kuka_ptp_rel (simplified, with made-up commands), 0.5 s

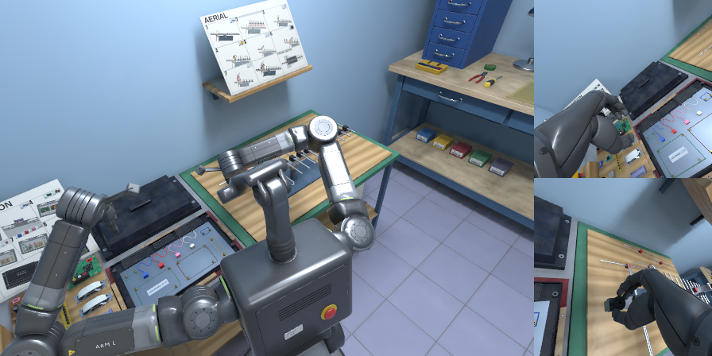R joints 130 18 -101 105 81 -92 106, 503 -32 960, 0 -1 -100, 93 -37 0, 26, tips 16 26 125, 24 67 125, 7 67 126, -10 42 56, -22 42 51. L joints 152 79 -84 120 96 -104 45, 364 359 1123, 10 0 -100, -99 -9 -10, 35, tips 15 -22 124, 23 -72 125, 6 -72 125, -10 -40 66, -21 -39 60. Torso joints 170. Base. Camera -329 200 1739, 69 -31 -66, -45 -89 -6

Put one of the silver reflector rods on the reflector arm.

R: PTP_REL {A1 -7.93, A2 15.09, A3 6.77, A4 1.63, A5 7.17, A6 27.04, A7 -63.12}
R: GRIP(32.1)
R: SET_thumb({thumb_x -0.9, thumb_y -1.5, thumb_z 0.0})
R: SET_index({index_x 0.0, index_y 2.6, index_z 0.0})
R: SET_middle({middle_x 0.0, middle_y 2.3, middle_z -0.1})
R: SET_ring({ring_x 0.3, ring_y -1.9, ring_z 5.9})
R: SET_little({little_x 0.0, little_y -2.3, little_z 5.1})
L: PTP_REL {A1 -0.10, A2 0.26, A3 -0.06, A4 -0.05, A5 -0.08, A6 0.12, A7 -0.27}
L: GRIP(34.9)
